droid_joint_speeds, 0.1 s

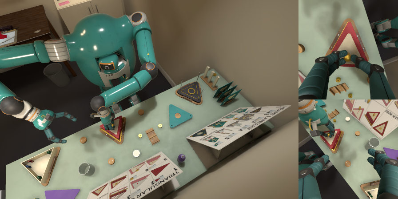R joints 126 119 -120 124 115 -48 58, 398 -345 212, 38 44 -82, 76 -65 1, 97, tips 0 -57 145, 12 56 147, -12 57 146. L joints 93 5 -68 71 75 -92 53, 410 -157 81, 1 -1 -100, -86 51 -1, 8, tips 0 14 145, 12 -10 146, -12 -12 147. Torso joints 466. Base. Camera 831 -95 886, -49 22 -85, 48 88 -5

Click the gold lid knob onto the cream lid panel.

[0.00, 0.00, 0.00, 0.00, 0.00, 0.00, 0.00, 0.23, 0.000, 0.000, 0.000, 0.000, 0.000, 0.000, 0.000, 0.000, 0.000, -0.02, -0.01, -0.01, -0.01, -0.01, 0.01, -0.01, 1.00, 0.000, 0.000, 0.000, 0.000, 0.000, 0.000, 0.000, 0.000, 0.000, 0.000, 0.000, 0.000, 0.00]
